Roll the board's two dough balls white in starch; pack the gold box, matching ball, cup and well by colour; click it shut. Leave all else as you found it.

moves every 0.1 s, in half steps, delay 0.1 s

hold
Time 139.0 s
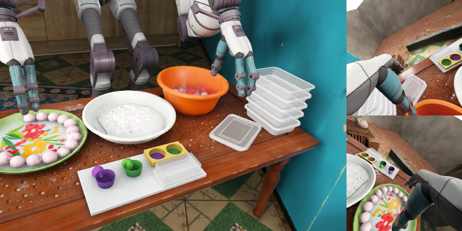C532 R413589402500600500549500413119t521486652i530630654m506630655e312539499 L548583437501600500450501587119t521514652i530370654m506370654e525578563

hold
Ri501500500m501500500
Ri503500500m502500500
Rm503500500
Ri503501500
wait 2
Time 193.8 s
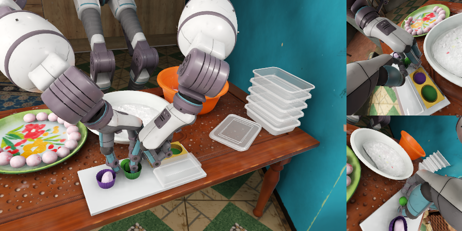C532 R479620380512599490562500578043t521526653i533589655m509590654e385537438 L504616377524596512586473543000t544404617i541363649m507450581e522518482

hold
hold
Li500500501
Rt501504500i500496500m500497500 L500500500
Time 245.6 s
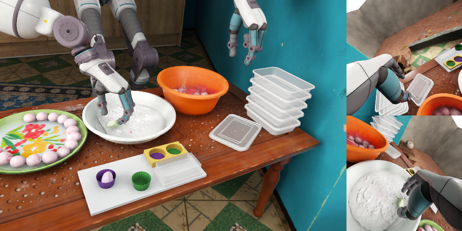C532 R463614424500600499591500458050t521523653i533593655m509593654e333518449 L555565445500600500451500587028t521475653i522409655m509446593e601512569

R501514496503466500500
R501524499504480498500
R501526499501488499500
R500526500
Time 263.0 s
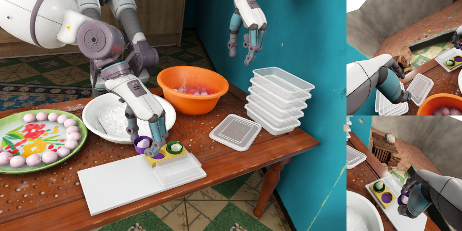C532 R490605383500600500574500433037t522529653i534586655m509588654e363518432 L555565445500600500451500587028t521475653i522409655m509446593e601512569

R543508536499534501500i500498500e543540510
R532516525500534500500e539540512
R517522514500530500500e530536512
R506518505499520501500e519524509
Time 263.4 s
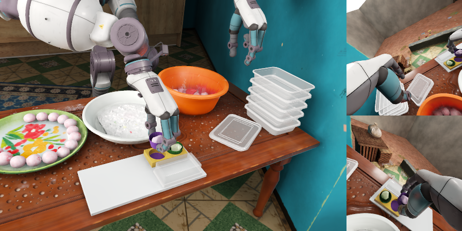C532 R498607389500600501555500416037t522529653i534585655m509587654e372526434 L555565445500600500451500587028t521475653i522409655m509446593e601512569

R503508503e509510505
R500502500497502500500e503502503
hold
R500502500500500500500
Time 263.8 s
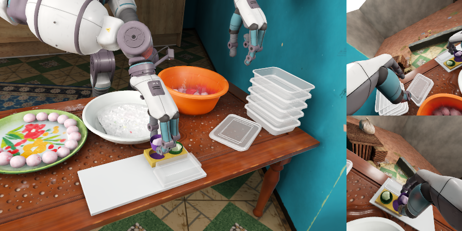C532 R499609389500600499549499413037t522529653i534585655m509587654e374529436 L555565445500600500451500587028t521475653i522409655m509446593e601512569

hold
R500500500
hold
R500502503
R500514506
R499526510
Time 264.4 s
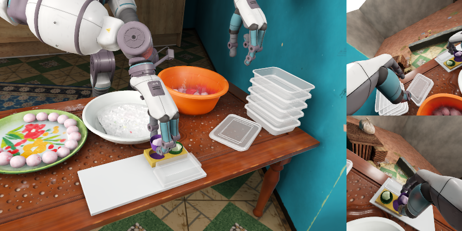C532 R499609390500600499549499413037t522529653i534585655m509587654e374530436 L555565445500600500451500587028t521475653i522409655m509446593e601512569

R499530507
R500526503
R500516500
hold
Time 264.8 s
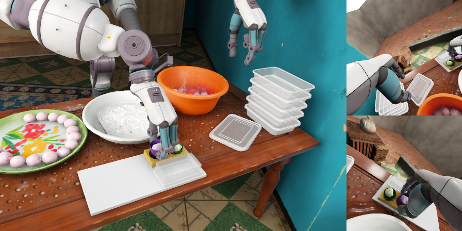C532 R499615391500600499550500413037t522529653i534585655m509587654e375532437 L555565445500600500451500587028t521475653i522409655m509446593e601512569

hold
R500502500
R500504500503500500500t500501500i500499500
Rt500499500i500501500m500501500
hold
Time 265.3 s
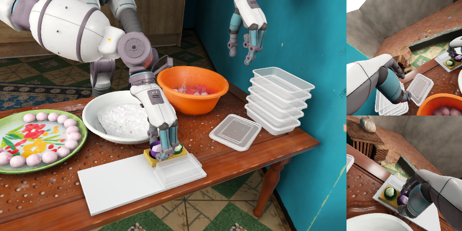C532 R499616391500600500549500413037t522529653i534585655m509587654e375533438 L555565445500600500451500587028t521475653i522409655m509446593e601512569

R499502501t500499500i500502500m500502500
R499500501t500499500
R499494501t500497500i500503500m500504500
R500486500t500496500i500503500m500504500
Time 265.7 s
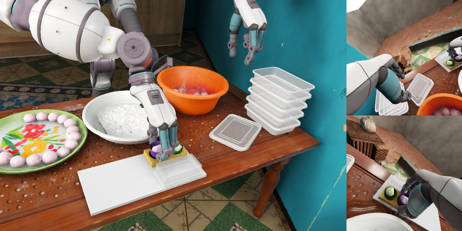C532 R499616391500600500549500413040t521527654i534587655m509588654e375533438 L555565445500600500451500587028t521475653i522409655m509446593e601512569

R500472500
R500466500t500499500i500503500m500501500e495482487
R500476500i500502500m500499500
R501490499
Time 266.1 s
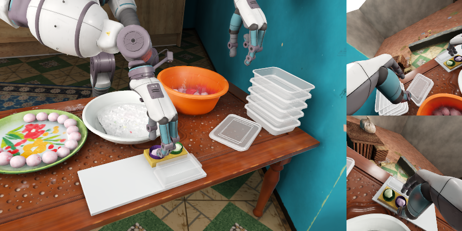C532 R498611391500600500549500413047t521524654i534590655m509592654e374531436 L555565445500600500451500587028t521475653i522409655m509446593e601512569

hold
hold
R519498482500502500500t500499500i500501500m500502501
R537496464t500496500i500505500m500505501
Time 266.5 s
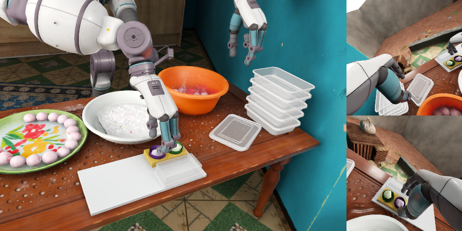C532 R499610391500600500549500413047t521524654i534591655m509591654e374530436 L555565445500600500451500587028t521475653i522409655m509446593e601512569

R550494453t500492500i500508500m500508500
R550496451499502501500t500492500i500508500m500508500e559496487
R543494458e552494489
R532496469499502499500e539496493
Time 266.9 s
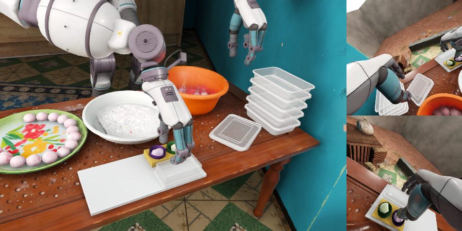C532 R508609382500600501548501412061t521518654i534599655m510598655e385530433 L555565445500600500451500587028t521475653i522409655m509446593e601512569

R518498481
R507500493
hold
hold
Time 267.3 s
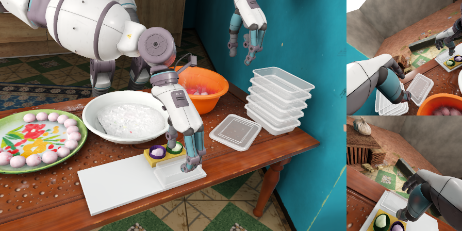C532 R512608377500600500547500412065t521515654i534601655m510601655e390529433 L555565445500600500451500587028t521475653i522409655m509446593e601512569

hold
R504518496
R507534493
R506538497
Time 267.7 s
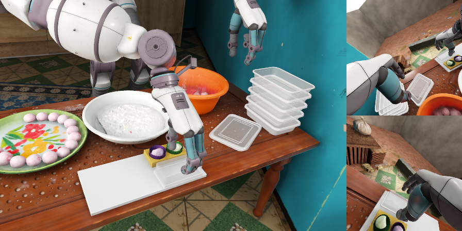C532 R513611377500600500547500412065t521515654i534601655m510601655e391530433 L555565445500600500451500587028t521475653i522409655m509446593e601512569

R501528499
R500516500
R500506500
hold
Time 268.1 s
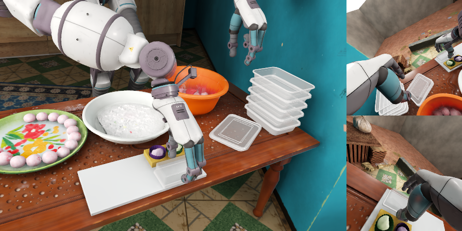C532 R513616377500600500547500412065t521515654i534601655m510601655e393532434 L555565445500600500451500587028t521475653i522409655m509446593e601512569

hold
hold
R497500503499500501500t500506500i500497500m500496500
R496502504t500508500i500495500m500495500
Rm500495500
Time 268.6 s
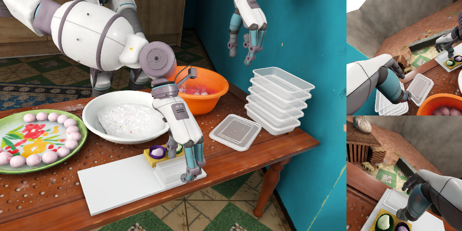C532 R513616377500600500547500412060t521518654i534599655m509599655e393533435 L555565445500600500451500587028t521475653i522409655m509446593e601512569

R500500500i500494500m500495500
Rt500501500i500499500m500499500
hold
hold
R500478500t500503499i500499499m499498499
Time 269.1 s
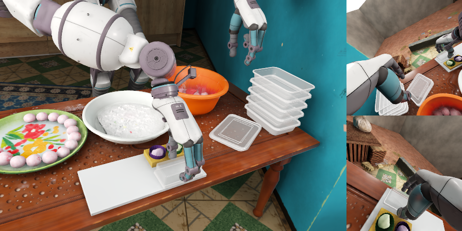C532 R513616377500600499547500412055t521521654i534596655m510596655e393533435 L555565445500600500451500587028t521475653i522409655m509446593e601512569

R499454504e485480486
R489442517i500499500e470476485
R476450535t500502500m500499500e457482493
R466470550e451492503
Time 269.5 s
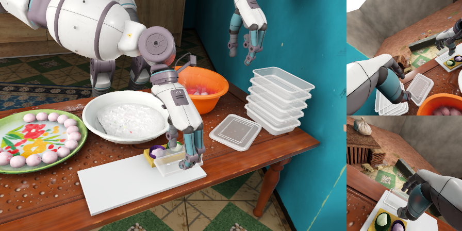C532 R511607380500600499547499412053t521522653i534596655m509595654e390530433 L555565445500600500451500587028t521475653i522409655m509446593e601512569

R462492558503498500500e449500510
R468504552e456506511
R477504536e471504508
R488504522e483502503
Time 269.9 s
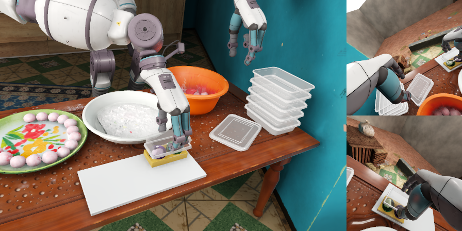C532 R504604390500600500548500412053t521522653i534596655m509596655e379529434 L555565445500600500451500587028t521475653i522409655m509446593e601512569

R493502510
R497500503
hold
hold
hold
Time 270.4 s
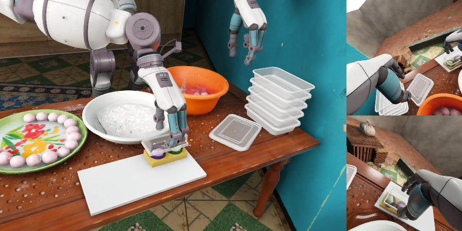C532 R503605392500600500548500412053t521522653i534596655m509595655e377530435 L555565445500600500451500587028t521475653i522409655m509446593e601512569

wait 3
R504508507497500500500
R509518511493502502500
R507522510492502500500
R503518506492500500500
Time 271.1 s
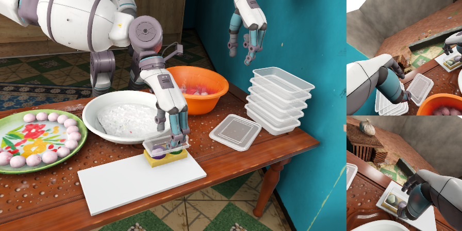C532 R504607394499600497548498412054t521522653i534596655m509596655e378531435 L555565445500600500451500587028t521475653i522409655m509446593e601512569

R500516503
R501514501
R501508501
R502506504
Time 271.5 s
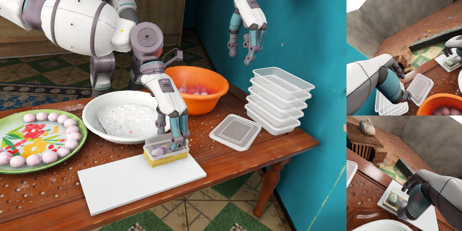C532 R504610394499600494548495412054t521521653i534596655m509596655e379533437 L555565445500600500451500587028t521475653i522409655m509446593e601512569

R502504504497500500500
R500506503496500502500
R497506497
R497504492
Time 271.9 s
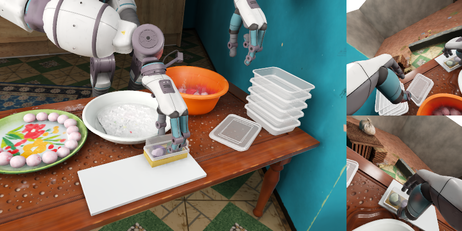C532 R505612395499600493548494412054t521521653i534596655m509596655e379534438 L555565445500600500451500587028t521475653i522409655m509446593e601512569

R497502492504500498500
R498502493508500497500
R500504494510500498500
R500506497510500498500
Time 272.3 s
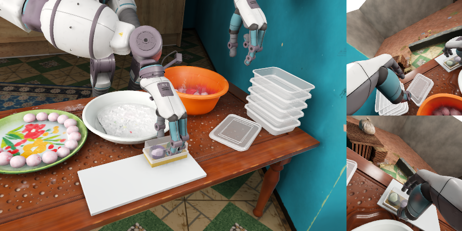C532 R504612393500600496548497412054t521521653i534596655m509596655e379534437 L555565445500600500451500587028t521475653i522409655m509446593e601512569

Re501492496
R499502501
hold
hold
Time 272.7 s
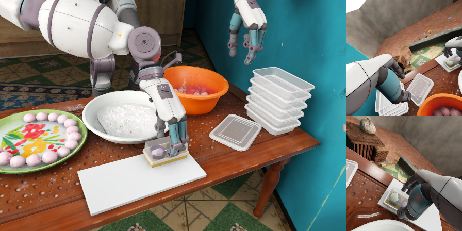C532 R504613394500600500548500412054t521521653i534596655m509596655e379533437 L555565445500600500451500587028t521475653i522409655m509446593e601512569

hold
Rt500501500m500499500
Rt500501500i500501500m500500501
Rt500499500m500501500
Ri500501500
Rt500498500i500501500m500501499
Rt500498500i500502500m500502500
Rt500497500i500503500m500503500
Ri500502500m500502500
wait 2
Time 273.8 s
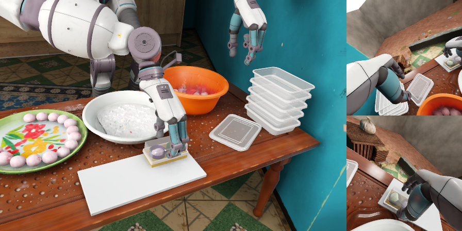C532 R504613394500600500548500412062t521517653i534599655m509599655e379533437 L555565445500600500451500587028t521475653i522409655m509446593e601512569

R500498500
R500492500
R500484500
R500474500
R501474501
